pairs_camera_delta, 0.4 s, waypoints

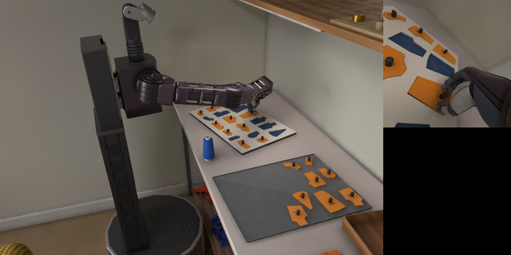R 303 -83 1640, 7 87 49, -24 -46 85, 24, tips 13 21 105, 20 58 105, 5 58 105, -8 34 55, -18 33 50. Base. Camera 782, -8 -87 -49

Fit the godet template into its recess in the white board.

position x=-1 y=-15 z=-25 rotation rx=+0.6 ry=+0.2 rz=-0.2 grip=-1 thumb thumb_x=+0 thumb_y=-1 thumb_z=+0 index index_x=+0 index_y=+0 index_z=+0 middle middle_x=+0 middle_y=+0 middle_z=+0 ring ring_x=+0 ring_y=+0 ring_z=+0 little little_x=+1 little_y=+0 little_z=-1 | base forward=+1 left=+0 turn_left=+0.0
